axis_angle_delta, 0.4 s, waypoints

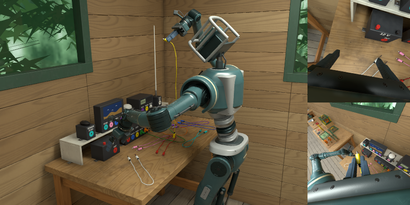R 323 31 1492, 48 64 -60, 80 -60 0, 12. L 438 397 964, 50 -1 -87, 0 -100 1, 110. Base. Camera -493 1423 1559, 53 -80 -26, -84 -55 -3

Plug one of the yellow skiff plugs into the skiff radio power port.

right position: 0.1 0.0 0.4; rotation: 0.67 -0.21 -0.72 0.3; gripper: 0.0
left position: 0.0 0.0 0.0
base: 0.0 0.0 0.0
